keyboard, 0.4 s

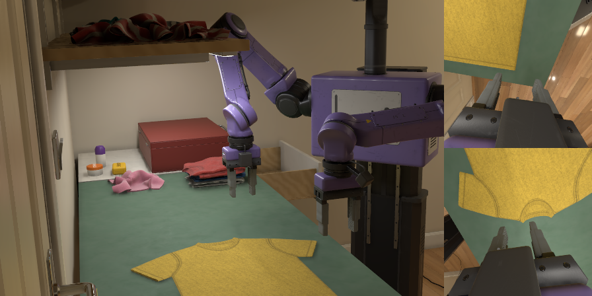R 39 457 1475, 0 100 0, -97 0 -26, 44. L 239 456 1178, 0 100 0, 97 0 26, 61. Base. Camera 1398, -1 22 97, 100 4 0

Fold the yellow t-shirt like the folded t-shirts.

R> d3 s8 q1 L> d8 s4 q1 B 0 0 -1.5
